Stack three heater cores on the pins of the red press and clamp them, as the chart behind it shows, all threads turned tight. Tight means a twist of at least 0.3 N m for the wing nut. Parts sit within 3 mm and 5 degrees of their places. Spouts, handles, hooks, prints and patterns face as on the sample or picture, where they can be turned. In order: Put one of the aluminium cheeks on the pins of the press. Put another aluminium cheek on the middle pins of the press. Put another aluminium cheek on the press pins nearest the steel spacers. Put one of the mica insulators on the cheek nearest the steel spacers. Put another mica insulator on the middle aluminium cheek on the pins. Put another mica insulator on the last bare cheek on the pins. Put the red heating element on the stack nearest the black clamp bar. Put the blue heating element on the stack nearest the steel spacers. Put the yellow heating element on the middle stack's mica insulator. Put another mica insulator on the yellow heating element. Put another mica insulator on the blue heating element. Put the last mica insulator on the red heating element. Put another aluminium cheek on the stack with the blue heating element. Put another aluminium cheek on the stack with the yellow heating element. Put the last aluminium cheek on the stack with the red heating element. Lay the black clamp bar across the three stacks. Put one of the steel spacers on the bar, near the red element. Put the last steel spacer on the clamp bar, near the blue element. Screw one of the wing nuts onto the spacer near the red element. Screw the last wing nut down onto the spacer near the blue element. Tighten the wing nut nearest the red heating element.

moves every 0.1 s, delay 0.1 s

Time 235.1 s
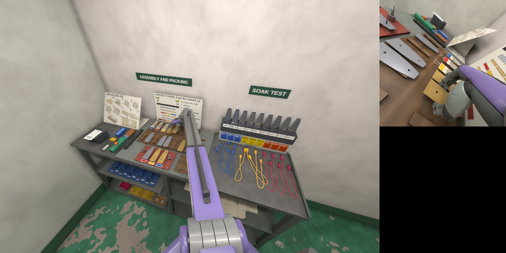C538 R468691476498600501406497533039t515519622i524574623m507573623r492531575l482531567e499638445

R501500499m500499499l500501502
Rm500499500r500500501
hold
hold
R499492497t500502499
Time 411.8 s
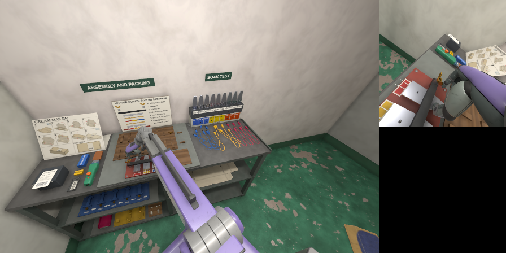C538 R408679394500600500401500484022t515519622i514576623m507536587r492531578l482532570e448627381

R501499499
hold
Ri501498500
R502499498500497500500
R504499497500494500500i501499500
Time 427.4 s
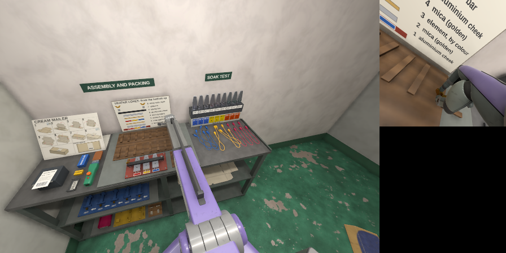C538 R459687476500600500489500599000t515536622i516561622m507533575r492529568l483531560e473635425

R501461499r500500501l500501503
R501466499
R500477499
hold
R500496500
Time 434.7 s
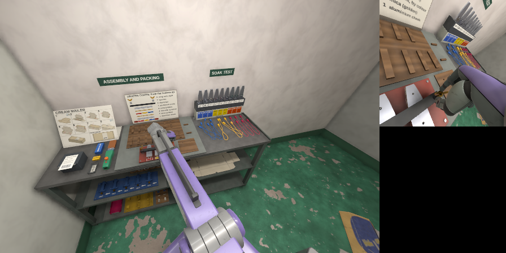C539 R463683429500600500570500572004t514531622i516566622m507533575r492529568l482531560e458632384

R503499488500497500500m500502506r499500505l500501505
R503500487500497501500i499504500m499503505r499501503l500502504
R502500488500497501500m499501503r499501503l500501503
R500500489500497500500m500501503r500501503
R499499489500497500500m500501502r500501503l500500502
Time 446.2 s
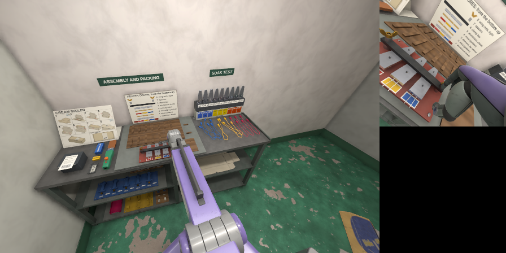C538 R465684420500600500469500595020t515519622i515571623m506536587r491531578l482532570e485632371

R492499507500496501500i501507500
R493499508500496501500i501510501
R495499509500496500500i501514501
R496500510500497500500i501517501
R498500511500497500500i500520501
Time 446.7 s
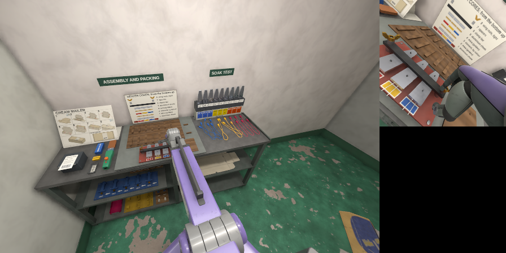C538 R463684423500600500464500593016t515519622i516564622m506536587r491531578l482532570e484632375

R500500511500497500500i500525501
R502500511500497500500i499529500
R505500511501497500500i498533499
R507500511501497500500i498537499
R510500511500497500500i498540498
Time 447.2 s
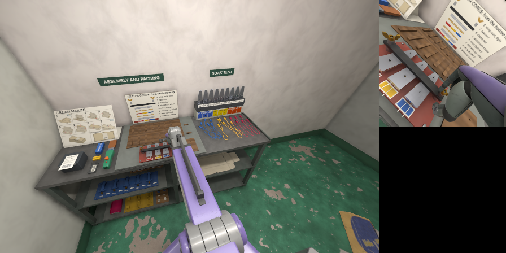C538 R464684426500600500459500591016t515519622i518563622m506536587r491531578l482532570e486632379

R511501509500497500500i497537496
R512501507500498500500i498533495
R511501507501499500500t500505500i495507500
R507502508t500506500i495500499
R502502508i495498499
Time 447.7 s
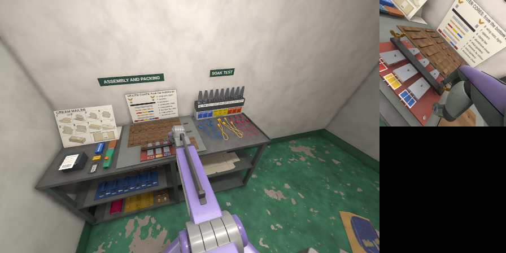C538 R465681429500600500454500589021t515520622i520575623m506536587r491531578l482532570e488629383

R501503507t500504500i495496499
R501504506t500504500i496500500
R501505505
R500506505t500504500i497502500
R499506505499501499500t500504500i497502500
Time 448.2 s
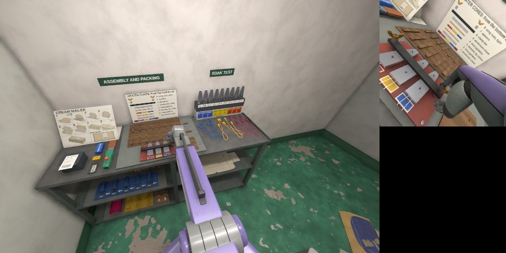C538 R464681431499600501454499589009t515527622i518565622m506536587r491531578l482532570e487630384

R499506506t500504500
R499505505t500504500
R499505504t500504500i498507502
R499504504t500505500
R500504504499510499500t500505500i499508502
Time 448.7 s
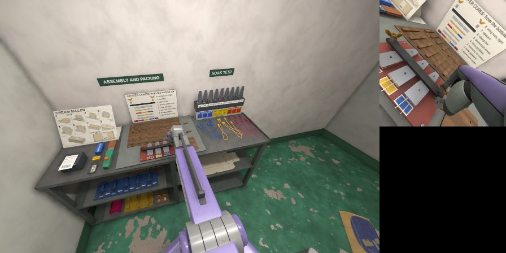C538 R465686430499600501454499589000t515533622i517557621m506536587r491531578l482532570e488634382

R500504503499530499500t500505500i499506501
R501503502500538499500t500505500i499503501
R501502502501527500500t500505500i500501500
Rt500505500i500501501
R501501502i500499500
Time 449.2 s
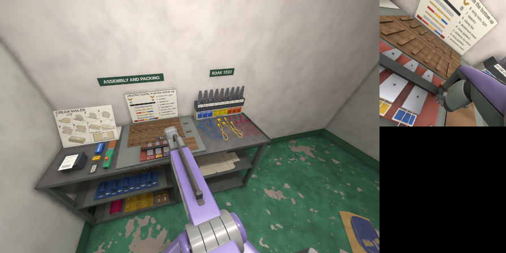C538 R462683432499600501490499600000t515539623i517552620m506537587r491531578l482532570e477631381

Ri500501500
R500500501499502499500t500507498i500499500m500499499
R500501500499519499500t500509497i500498500m500498496r500499497l501500498
R500501500499539500500r500499496l501499497
R500500500500553500500m500498496r500499496l501499496
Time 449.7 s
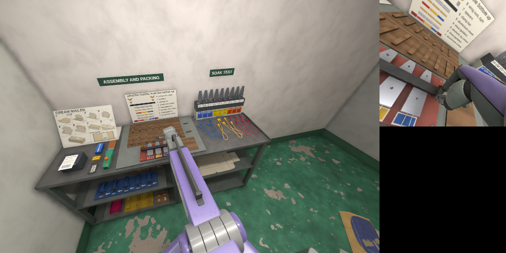C538 R464687430500600500505500600000t515540623i517551620m506537586r491531577l482532569e474634379

R501499501501557499500t500507498i500499500m500498496r500499497
R501499501501558499500r500500498l501500500
R501498501500555499500t500506498i500501500m500498498r500501500l501501502
R501498501500539499500t500506498m500499500r500501501l500501503
Rm500500501r500501502l500501503
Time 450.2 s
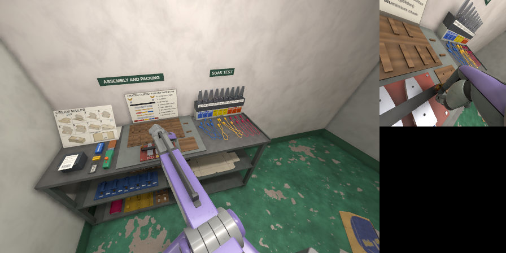C538 R462684432499600500577500564000t515540623i518550619m506536584r492530574l483531566e455631389

R502499501500505499500
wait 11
Rt500505498
hold
hold
Rt500506498i500501500
hold
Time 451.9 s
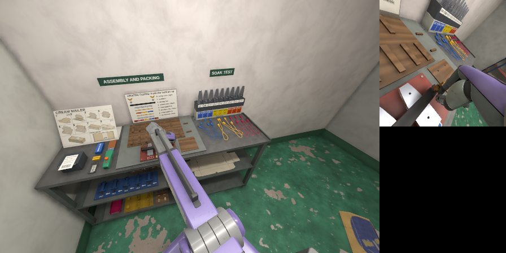C538 R462684432500600500586500550000t515539623i518550619m506536585r492531577l482532569e452632393

Rt500508497i500499499m500499499r500499498l501500499
R502499500m501498497r500499496l501500498
R502499498m501498496r500499496l501500497
R503498496m500498496r500499496
R502495496m500498496r500499496l501500498
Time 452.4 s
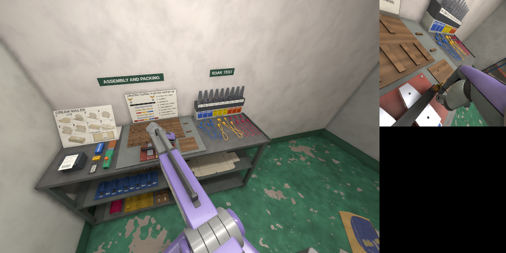C538 R462684432500600500586500550000t515540623i518551619m506536583r492530574l483532566e452631393

R502491496t500501499i499512503m500501504r499501505l499501505
R501487498t500504498i498514503m500500502r499501503l500500504
R501485499m500499500r500500499l500500501
R500483503m500498497l501500498
R499483505i500501500m500498496r500499496l501500497
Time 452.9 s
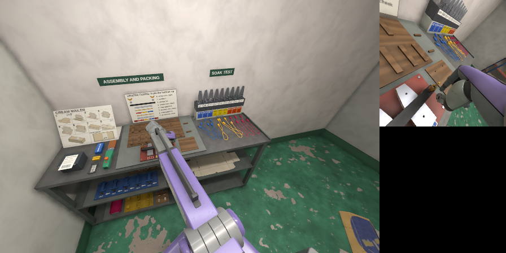C539 R465682428500600500587500550000t516542621i516565622m506536583r491530575l482532567e455630389

R499489505t499503499r500499496
R500495502t499503499l501500499
Rm500498497
Rt499503499r500500498l501500500
hold
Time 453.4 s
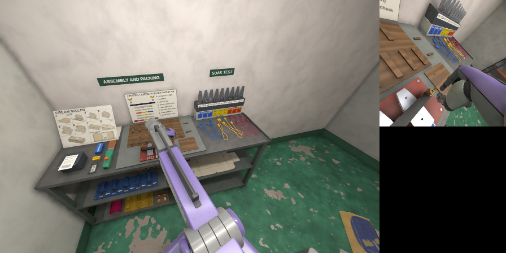C539 R465678430500600500587500550000t515542621i516565622m506535581r492530571l483531564e454627391

hold
Rt499499501i500505501m500500502r500500499
Rt498483504i500514501m499508519r499501512l500501503
Rt498468504i500527499m498534538r497515536l499506522
Rt498458500i502530497m498556538r495550549l493532540
Rt501464497i503519497m499558521r496566535l489559532
Ri505513497m500531506r499558511l490558513
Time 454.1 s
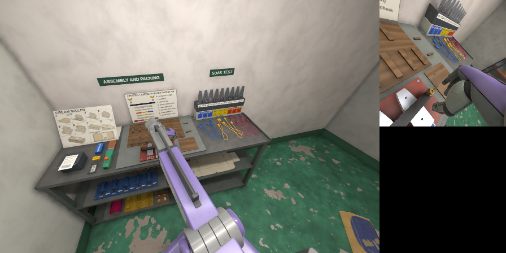C539 R464678430500600500587500550066t513506625i517595621m504577622r488560618l477548598e454627391

Rt501490498m500517499r501530498l495539496
Rt501496499i502504499m500508499r501513497l500514495
R501499500500499500500t501500500i501499500m500501499r500503498l501500500
R501499500500489500500t501505500i500495502m500494500r500497499l501494503
R501499499500475500500t500508500i500493502m500490500r500492499l501494503
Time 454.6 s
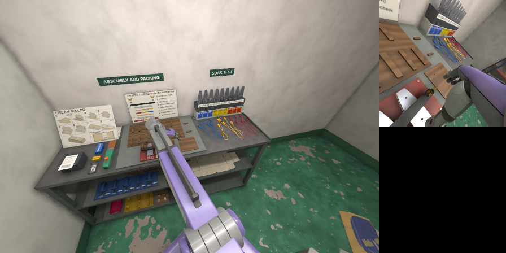C539 R464678430500600500586500550093t515490622i521603619m504603623r488604620l471597601e454627391

R501500499500461501500t500510500i500491503m500490500r500490500l501494503
R501500499500450501500t500510500i500492502m500489500r500490500l501493503
R501499499500445501500t500511500i500492502m500489500r500490500l500491503
R501498499501444500500t500511500i500491501m500489500r500490500l500490503
R501498500501451500500t500509500i500490501m500489500r500489500l500490502
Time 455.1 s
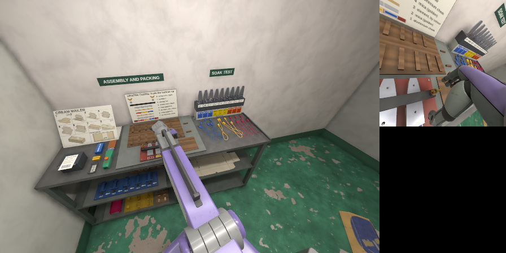C539 R464678430500600499530501596066t515507622i521590623m504584623r488588619l472584606e472627379

R501498501501459501500t500507500i500490500m500489500r500489500l500490501
R497496504501472501500t500506500i500490500m500489500r500489500l500492501
R493493509501484501500t500506500i500492500m500494500r500489500l500495500
R492496509500493501500t500507500i500491500m500495500r500495500l500496500
R495501507500496501500t500508500i500493500r500495500
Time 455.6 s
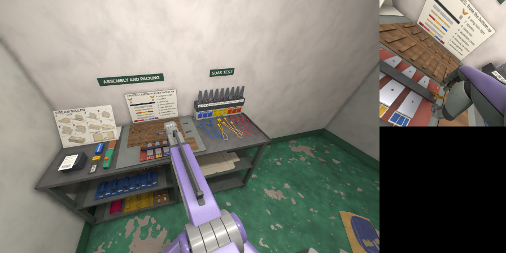C539 R463677432501600500480500598041t515517622i521575623m504570623r488573620l472571608e480626381

R498506502t500509500i500494500
R500507501t499505500r500497500
R500505499t500502499i500497499m500499499
Rt500502500i500499500m500499500
Rt500502500
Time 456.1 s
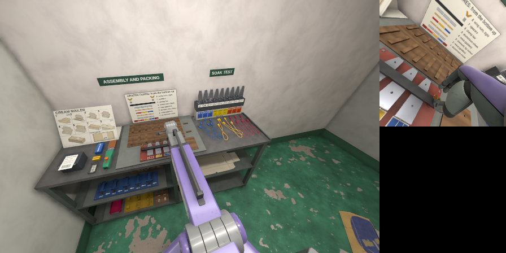C539 R461679433500600500476500597025t515526622i521567623m504567623r488567620l472569608e480628383

hold
hold
hold
R501504500
R501509500
R501511500
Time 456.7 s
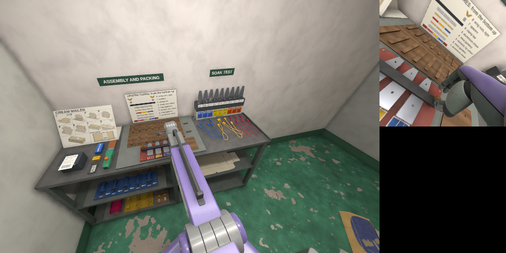C539 R461680433500600500476500597023t515528622i521567623m504566623r488567620l472569608e480630383

R500510500t500502500i500496500m500498500r500498500l500497500
R500509500t500506500i500494499m500495500r500495500l500494500
R500509500t501511497i500493499m500497499r500495500
R501506500t500501500i500499500m500499500r500499500l501500500
Rt500501499m500499499r500499500l500499500
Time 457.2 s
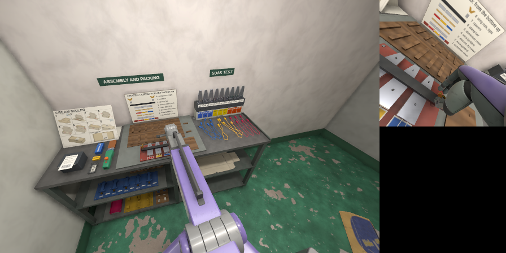C539 R461685433500600500476500597011t516536621i521560622m504562623r488563620l472564608e480634383

Rt501512496i499494499m500495499l500499500
Rt499499501i500499500m500499500r500498500l500499500
Rt499499502i500497500m500497501r500495500l500497500
Rt499494502i501496499m500501501r500495500l500497500
Rm500501500r500495500l500496500
